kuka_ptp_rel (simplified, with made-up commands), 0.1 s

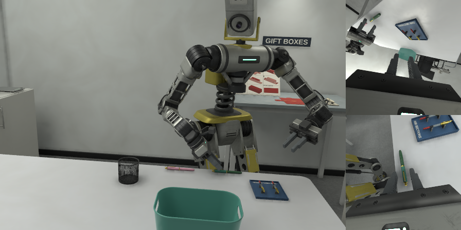R joints -35 12 20 122 -116 77 -76, 251 -221 34, 35 61 -71, 87 -49 0, 34. L joints 31 32 -51 102 -96 49 -36, 415 -19 145, 11 -86 -50, 96 21 -16, 26. Torso joints 422. Base. Camera 1198 -893 528, -87 42 -25, 43 90 3

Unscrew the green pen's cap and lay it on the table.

R: PTP_REL {A1 0.43, A2 -0.08, A3 -0.57, A4 -0.97, A5 -0.34, A6 -0.55, A7 -0.39}
